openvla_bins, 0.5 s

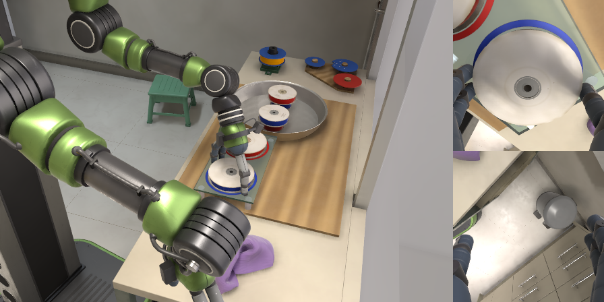R -49 256 716, 4 82 57, 59 44 -68, 126, tips 0 -75 146, 12 74 147, -12 74 147. L 11 55 1095, -4 79 62, 48 56 -67, 117, tips 0 67 146, 12 -68 146, -12 -67 147. Base. Camera 779, 4 -79 -62

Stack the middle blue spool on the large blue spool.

128 128 128 128 128 128 255 128 128 128 128 128 128 128 128 128 143 90 135 128 119 121 255 128 132 128 128 126 128 128 125 128 128 128 128
